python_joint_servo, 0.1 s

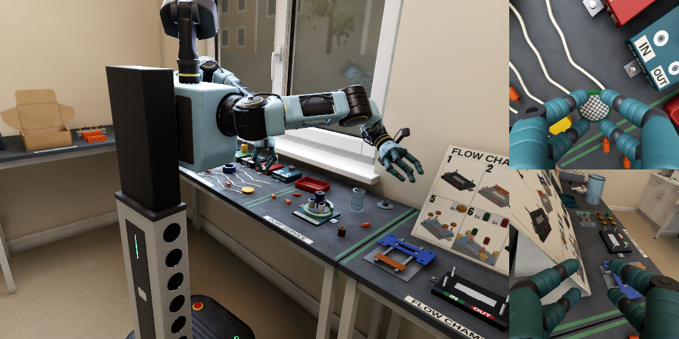R joints 103 41 -133 63 -110 112 30, 471 -542 175, -46 -78 -42, -89 41 22, 30, tips 19 -24 131, 19 23 131, -19 23 131, -19 -23 131. L joints 112 9 -120 101 -71 62 37, 403 -11 85, 0 0 -100, 72 -70 0, 10, tips 19 13 130, 19 -13 130, -19 -12 130, -19 13 130. Torso joints 665. Base. Camera -519 -757 505, 71 61 -35, 66 -75 3
right.servo_j([1.801, 0.720, -2.323, 1.092, -1.918, 1.959, 0.515])
right.gripper.move(0.030)
right.move_thumb(0.019, -0.024, 0.131)
right.move_index(0.019, 0.023, 0.131)
right.move_middle(-0.019, 0.023, 0.131)
right.move_ring(-0.019, -0.023, 0.131)
left.servo_j([1.951, 0.156, -2.091, 1.755, -1.247, 1.081, 0.646])
left.gripper.move(0.010)
left.move_thumb(0.019, 0.013, 0.130)
left.move_index(0.019, -0.013, 0.130)
left.move_middle(-0.019, -0.012, 0.130)
left.move_ring(-0.019, 0.013, 0.130)
torso.move(0.665)
base.move(0.000, 0.000, 0.000)

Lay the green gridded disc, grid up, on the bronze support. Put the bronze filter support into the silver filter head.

right.servo_j([1.761, 0.658, -2.387, 1.051, -1.997, 1.910, 0.375])
right.move_thumb(0.019, -0.024, 0.132)
left.gripper.move(0.000)
left.move_thumb(0.018, 0.008, 0.128)
left.move_index(0.019, -0.004, 0.126)
left.move_middle(-0.019, -0.003, 0.126)
left.move_ring(-0.019, 0.004, 0.126)
